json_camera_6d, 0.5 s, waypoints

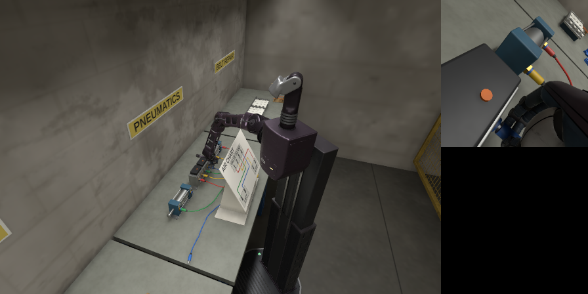R -64 141 1692, -2 87 49, 31 -46 83, 9, tips 10 29 104, 19 50 105, 5 50 105, -9 36 47, -19 35 43. Base. Camera 1132, 0 -83 -56
{"arm": {"position": [-0.064, 0.141, 1.692], "rotation": [-0.951, -0.173, 0.258, 0.309, -0.461, 0.832], "gripper": 0.009, "thumb": [0.010, 0.029, 0.104], "index": [0.019, 0.050, 0.105], "middle": [0.005, 0.050, 0.105], "ring": [-0.009, 0.036, 0.047], "little": [-0.019, 0.035, 0.043]}, "base": [0.000, 0.000, 0.000]}

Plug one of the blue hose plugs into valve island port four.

{"arm": {"position": [-0.087, 0.141, 1.693], "rotation": [-0.952, -0.178, 0.250, 0.305, -0.458, 0.835], "gripper": 0.000, "thumb": [0.019, 0.069, 0.077], "index": [0.016, 0.029, 0.094], "middle": [0.004, 0.027, 0.092], "ring": [-0.009, 0.036, 0.047], "little": [-0.018, 0.035, 0.043]}, "base": [0.000, 0.000, 0.000]}
